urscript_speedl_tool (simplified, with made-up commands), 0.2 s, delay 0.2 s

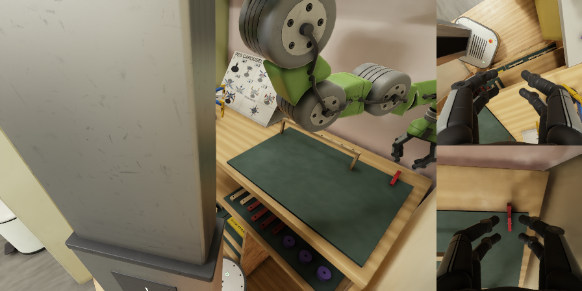R 639 462 546, -2 100 -1, 67 0 -74, 32, tips 18 -24 147, 18 24 147, -18 25 147, -18 -24 147. L -205 400 711, 5 100 1, -21 0 98, 39, tips 18 27 147, 18 -27 146, -18 -27 147, -18 27 146. Base. Camera 558, 0 60 80, 100 0 0

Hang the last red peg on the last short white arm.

right: speedl(in_tool([0.003, 0.000, 0.083, 0.01, -0.01, 0.00]), a=5)
right: rq_move(216)
right: set_thumb([0.000, 0.005, -0.003])
right: set_index([0.000, -0.009, -0.003])
right: set_middle([0.000, -0.007, -0.002])
right: set_ring([0.000, 0.011, -0.002])
left: speedl(in_tool([0.000, 0.000, 0.000, 0.00, 0.00, 0.00]), a=5)
left: rq_move(176)
left: set_thumb([0.000, 0.000, 0.000])
left: set_index([0.000, 0.000, 0.000])
left: set_middle([0.000, 0.000, 0.000])
left: set_ring([0.000, 0.000, 0.000])
set_base([0.000, 0.000, 0.00])
